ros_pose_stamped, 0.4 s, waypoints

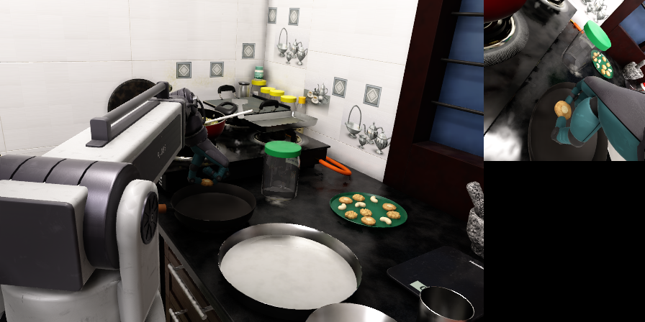R 417 422 899, -18 2 -98, 97 -16 -18, 10, tips 17 25 105, 18 68 105, 7 33 73, -8 29 66, -17 31 59. Base. Camera 18 -405 1319, 48 80 -35, 86 -50 5
pose: {position: {x: 0.4171, y: 0.4224, z: 0.8991}, orientation: {x: -0.759, y: -0.645, z: 0.061, w: 0.064}}
gripper: {position: 0.0104}
thumb: {thumb_x: 0.0172, thumb_y: 0.0252, thumb_z: 0.1046}
index: {index_x: 0.0177, index_y: 0.0685, index_z: 0.1052}
middle: {middle_x: 0.0067, middle_y: 0.0327, middle_z: 0.0728}
ring: {ring_x: -0.0076, ring_y: 0.0293, ring_z: 0.0663}
little: {little_x: -0.0170, little_y: 0.0313, little_z: 0.0586}
base: {forward: 0.0000, left: 0.0000, turn_left: 0.000}

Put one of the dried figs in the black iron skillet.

pose: {position: {x: 0.4192, y: 0.4250, z: 0.8772}, orientation: {x: -0.805, y: -0.591, z: 0.037, w: 0.040}}
gripper: {position: 0.0000}
thumb: {thumb_x: 0.0174, thumb_y: 0.0282, thumb_z: 0.1032}
index: {index_x: 0.0184, index_y: 0.0640, index_z: 0.1037}
middle: {middle_x: 0.0067, middle_y: 0.0324, middle_z: 0.0736}
ring: {ring_x: -0.0077, ring_y: 0.0295, ring_z: 0.0653}
little: {little_x: -0.0162, little_y: 0.0308, little_z: 0.0597}
base: {forward: 0.0000, left: -0.0001, turn_left: 0.000}
